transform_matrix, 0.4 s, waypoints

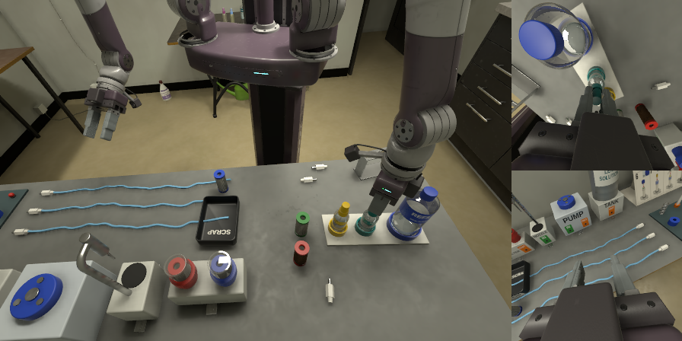R 457 -297 201, 83 12 -54, 14 -99 0, 47. L 362 441 121, 2 1 -100, 97 -24 1, 17. Base. Camera 730 337 596, -58 -32 -75, -41 91 -7
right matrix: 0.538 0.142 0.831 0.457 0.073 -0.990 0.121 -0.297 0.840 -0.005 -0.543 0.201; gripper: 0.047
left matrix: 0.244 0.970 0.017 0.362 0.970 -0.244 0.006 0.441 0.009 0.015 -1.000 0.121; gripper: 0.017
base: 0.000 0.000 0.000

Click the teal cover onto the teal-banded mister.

right matrix: 0.538 0.142 0.831 0.457 0.072 -0.990 0.122 -0.297 0.840 -0.006 -0.543 0.201
left matrix: 0.246 0.969 0.012 0.361 0.969 -0.246 0.003 0.440 0.006 0.010 -1.000 0.117; gripper: 0.000
